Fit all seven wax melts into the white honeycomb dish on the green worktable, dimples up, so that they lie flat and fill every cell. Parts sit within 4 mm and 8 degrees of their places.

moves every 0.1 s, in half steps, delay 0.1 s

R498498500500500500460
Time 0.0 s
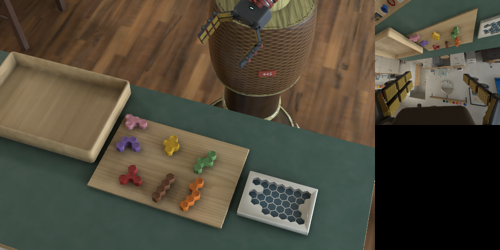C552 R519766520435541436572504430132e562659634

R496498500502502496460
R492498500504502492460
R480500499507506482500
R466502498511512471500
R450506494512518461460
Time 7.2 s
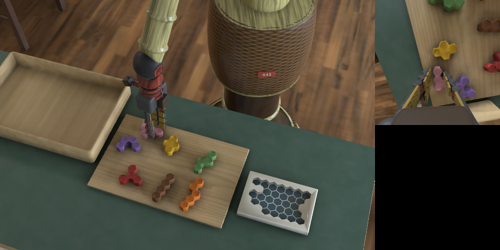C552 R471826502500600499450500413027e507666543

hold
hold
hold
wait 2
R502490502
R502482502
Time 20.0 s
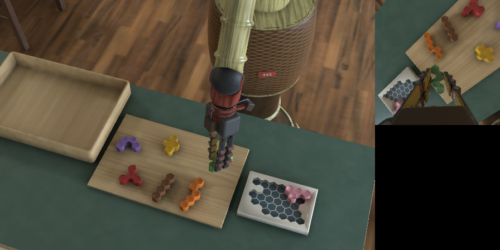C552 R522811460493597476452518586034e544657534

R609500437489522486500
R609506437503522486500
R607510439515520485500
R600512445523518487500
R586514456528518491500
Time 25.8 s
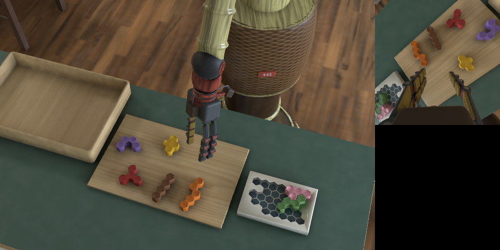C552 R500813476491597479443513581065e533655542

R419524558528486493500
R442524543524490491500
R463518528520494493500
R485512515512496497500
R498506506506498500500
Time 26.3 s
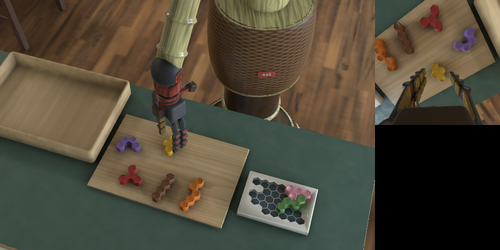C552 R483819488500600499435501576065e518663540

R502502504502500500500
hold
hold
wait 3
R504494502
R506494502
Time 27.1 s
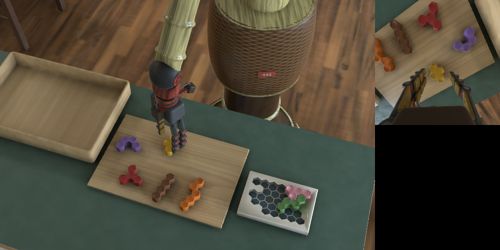C552 R483820488500600500435500576065e517665539

hold
hold
hold
R500506502
R498514500500498500500
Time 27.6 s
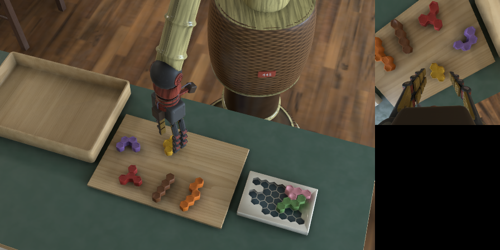C552 R483820488500600500435500576065e517664539

R500518502
R500518502500498502494
R502512502
R502504500
R502500500
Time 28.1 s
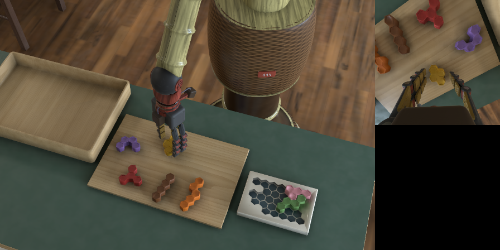C552 R483825488500600500434499575065e516668536

R502498502
hold
R500496502500500500479
hold
hold
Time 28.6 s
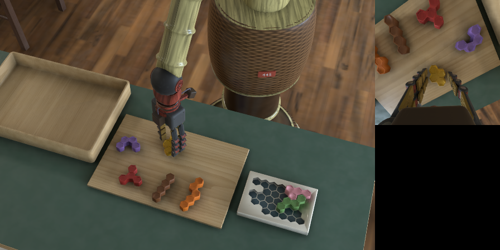C552 R483826488500600501434499575053e516668536

R502496502
hold
hold
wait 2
R502488502
R502480502
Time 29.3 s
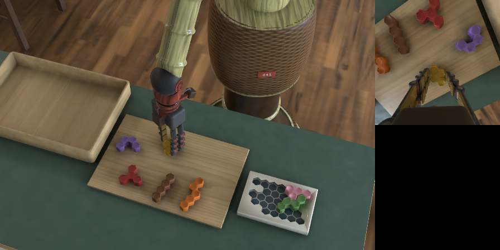C552 R483825488500600501434499575046e516668536

R502470502
R504462502498500500500
R512456495494498502500
R523456487488494507500
R543460472482486511500
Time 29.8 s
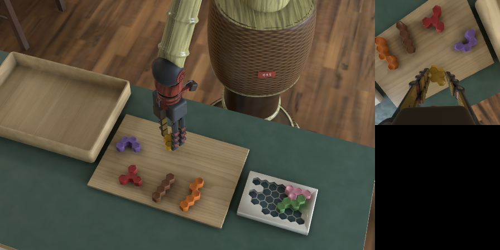C552 R484817487498600497433501574046e519662540

R560466459479478513500
R578478446479472515500
R589490438479470513500
R597494431478466511500
R601496429482466509500
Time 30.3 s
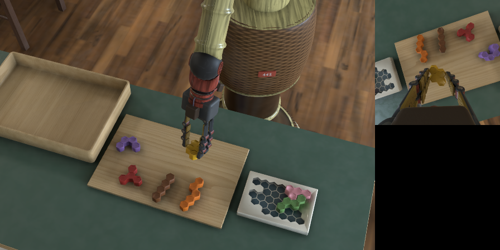C552 R506811471488596474415504553046e536656541

R603496429490466504500
R603496431496464502500
R603496429498464504500
R603498429498466504500
R603500431504466502500
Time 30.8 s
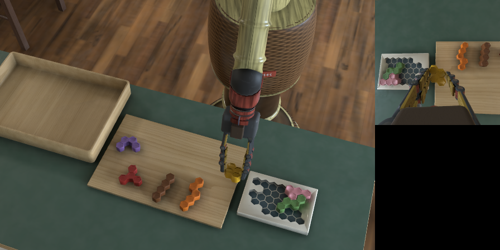C552 R530811453492594468404501526046e546658535

R603504433510464502500
R603508433516464501500
R599512433522466501500
R587512442526470501500
R574512451528474501500
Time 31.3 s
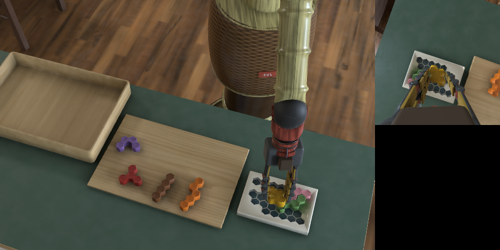C552 R560815433499599484400498492046e562671519

R554510465526482501500
R535510478520488501500
R516506491512492499500
R504502498
hold
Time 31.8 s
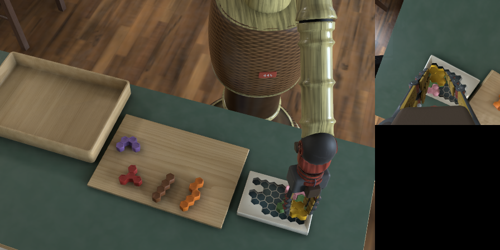C552 R569818427499600500402499481046e566682511

hold
hold
hold
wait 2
R496496502
hold
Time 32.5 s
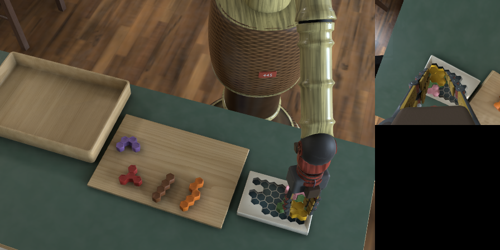C552 R569818427499600500402499481046e566682511

R496496502
hold
hold
hold
R498502502
R500506502502500500500
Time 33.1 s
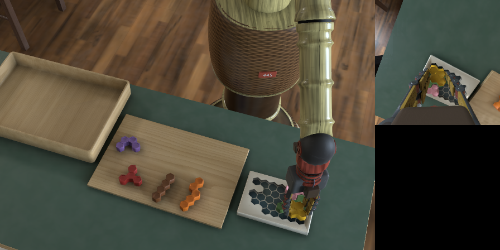C552 R568818427499600500402499481046e566683510

R500508502
R498508502
R498508504
R498508502
R498508502
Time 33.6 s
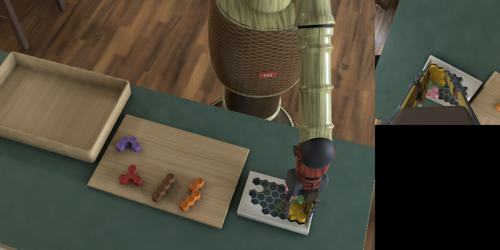C552 R569821427499600501402499481046e566685509

R498508502
R498506502
R498508502
R498508502
R498508502
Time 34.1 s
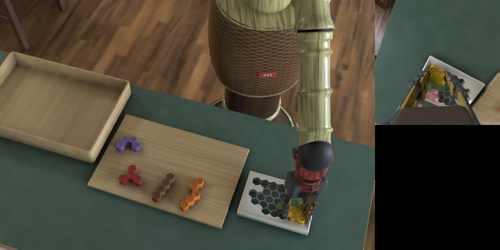C552 R568824427499600501402499481046e566686508

hold
R498496502
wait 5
R498496502500500500510
R498496502500500500507
hold
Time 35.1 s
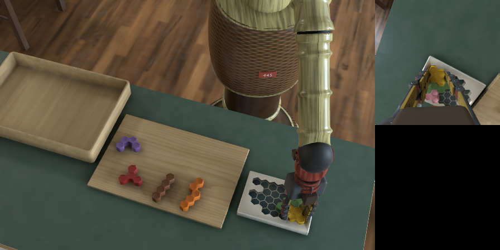C552 R568825427499600501402499481046e566687508

hold
hold
hold
hold
R500492502
R500484502
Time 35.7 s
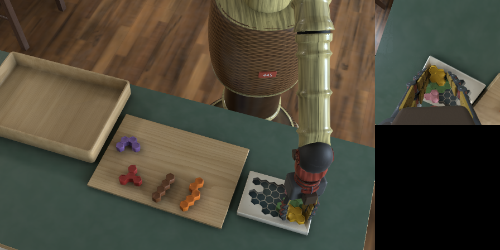C552 R568825427499600501402499481053e566687508

R496472504496500500500
R492462506494500500536
R477454513488502501500
R459452522480504499500
R434454535474504499500
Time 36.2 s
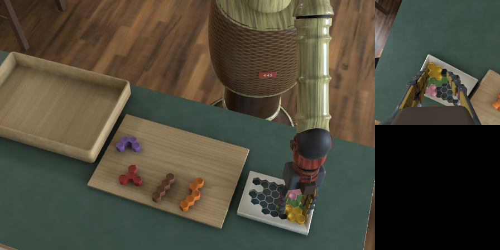C552 R564815429499600491402497482057e564676515

R412460544470504501500
R398472553472506503500
R391486559476506505500
R385494559482508507500
R383498562490508506500
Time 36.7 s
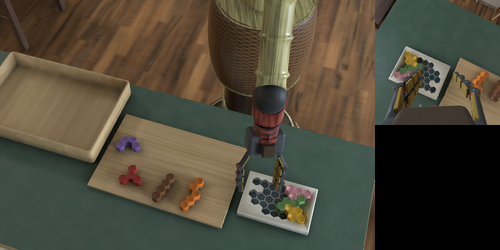C552 R537809443495595468401491489089e551661531

R385498561498508506500
R385498563502508506500
R383496564502508508500
R383496564502508508500
R385498563504508506500
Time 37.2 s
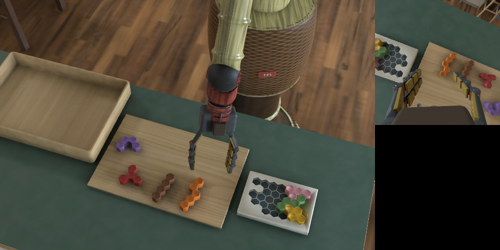C552 R508809458488594467401486495089e539658538

R383498564504508506500
R383504564508510504500
R385510565512510501500
R385516563516508497500
R387520563522508493500
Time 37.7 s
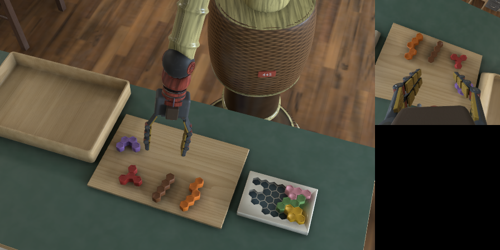C552 R477811475484595475401484502089e524659544

R399524559524506489500
R410524550525506487500
R432522541523506485500
R453518528519504487500
R477514517512502491500
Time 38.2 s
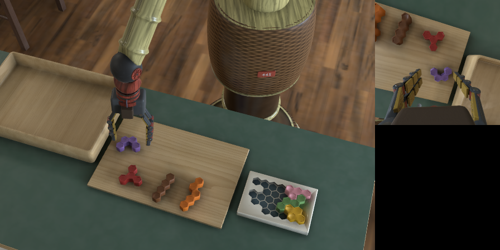C552 R453818489497600495400497505089e505669544

R492508506506500496500
R500502504
R502500502
hold
hold
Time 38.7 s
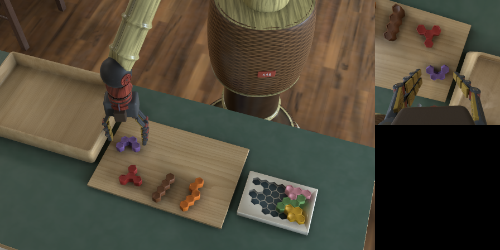C552 R451821490500600499400500505089e501674543

hold
hold
hold
R504496502
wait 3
R502504502
R500512502502500500500
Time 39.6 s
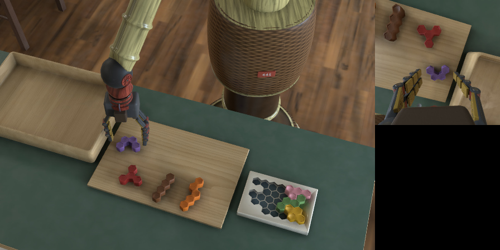C552 R451821490500600499400500505089e501674542

R500518502
R500516500500498502494
R502512502
R502504504
R502500504
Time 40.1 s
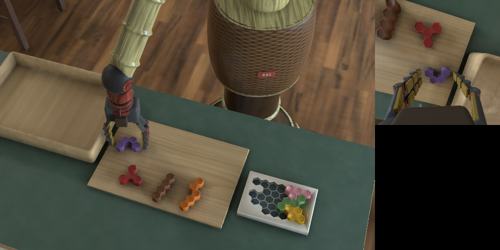C552 R451826490499600500400499504085e500677541

hold
R500496500500500500479
hold
R502496502
hold
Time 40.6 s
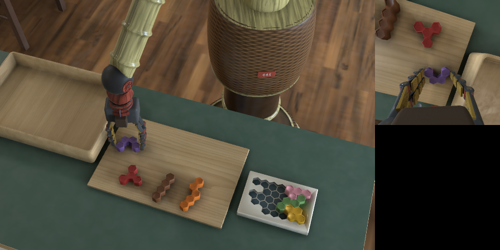C552 R451826490499600500400499504071e500677540

hold
hold
hold
R502496502500500500490
hold
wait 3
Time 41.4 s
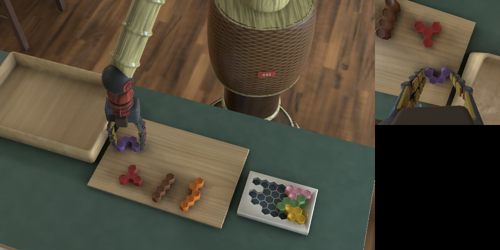C552 R451826490499600501400499504070e500677540

hold
R502490502
R502480502
R502468502
R504462502498500500500
R512456495494496504500
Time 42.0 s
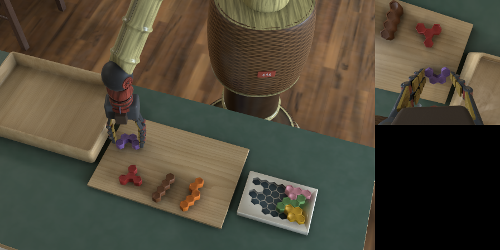C552 R451822490499600500400499504070e501675542

R524456489490488510500
R547460478485478515500
R568466465481468519500
R586476456481460521500
R600488449483454521500
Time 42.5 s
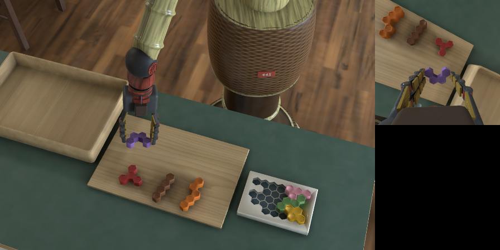C552 R465812482486598484403483481070e516662545

R606496445485450517500
R609496443489448515500
R609496443497446512500
R613496443502448510500
R613496443502448508500
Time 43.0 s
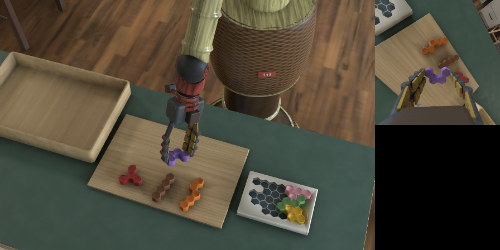C552 R494811466484594470426469441070e531659541

R613498443502448508500
R613498443502448508500
R613498441504448508500
R613502443506446508500
R613504443510446508500
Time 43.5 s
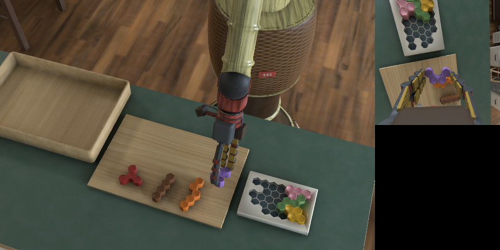C552 R525812450491594468466467412070e545661533

R614508445518448505500
R610510447524450503500
R598514451528454501500
R582514460528460501500
R561510471524470499500
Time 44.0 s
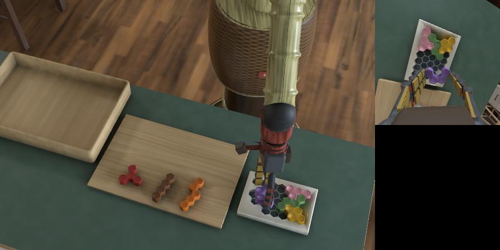C552 R552816436498599489510489401070e558673519

R539508482520480499500
R518504493512490499500
R506502500506496498500
R500500502
hold
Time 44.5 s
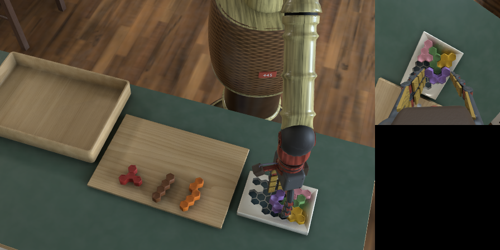C552 R558818433499600500519500402070e561679514

hold
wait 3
R496496502
hold
hold
hold
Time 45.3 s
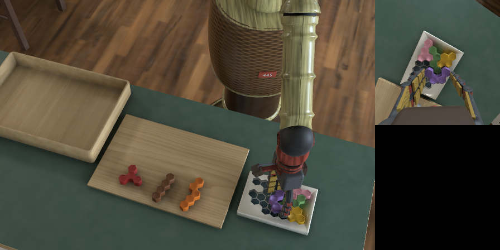C552 R557818433499600499519500402070e560679514

R500498502
R498504502
R498508502
R498508502
R500508502
R500508502
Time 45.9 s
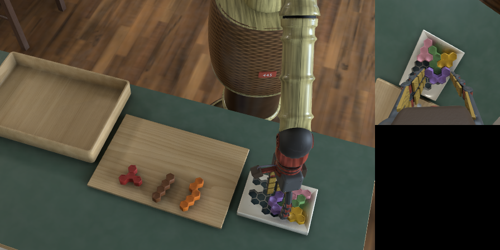C552 R557820433499600500519500402070e560681513

R500508502
R498508502
R498508502
R498508502
R500506502
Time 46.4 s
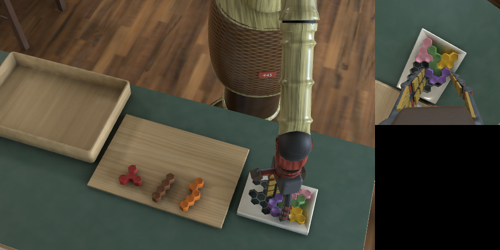C552 R557824433499600499519500402070e560683512

R500506502
hold
hold
R498498502500500502510
R498498502500500502507
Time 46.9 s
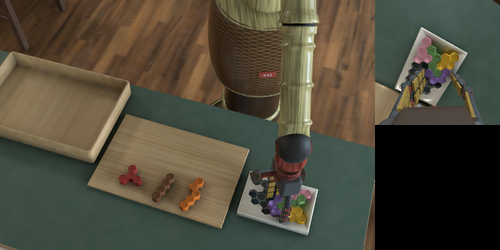C552 R557825433499600499519500402070e560684511

R498498502500500500500
hold
hold
R500492504
R500484504
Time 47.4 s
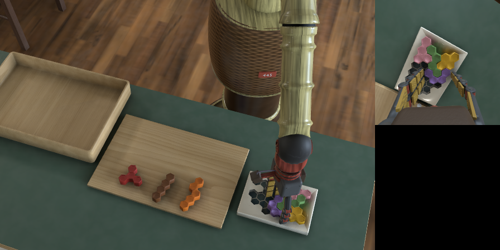C552 R557825433499600500519500402077e560684511

R496472502498500500500
R492460502494502500500
R478452507488508501500
R459450514482516499500
R431452519476526499500
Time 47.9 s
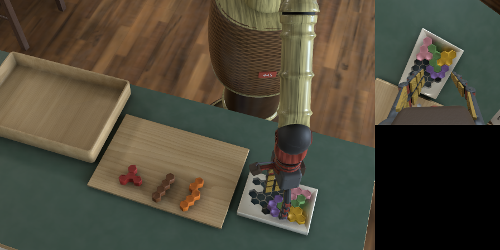C552 R554817434498600493515493401077e558674518

R403458525472534499500
R385470529472540497500
R375482532474546497500
R371492534480548497500
R370496536486548497500
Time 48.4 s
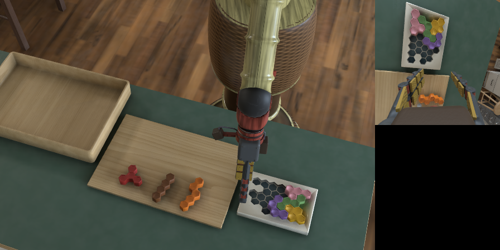C552 R526809441493595470479469407077e544663531

R368496536492548494500
R370500538496548492500
R370504538500548492500
R370508538504548492500
R372514538509548488500
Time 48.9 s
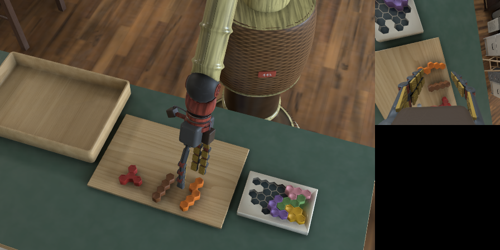C552 R490810451486594469439468428077e527665535

R374520538517548483500
R384524535521544483500
R397524531523540483500
R421522526523532485500
R447518518519522487500
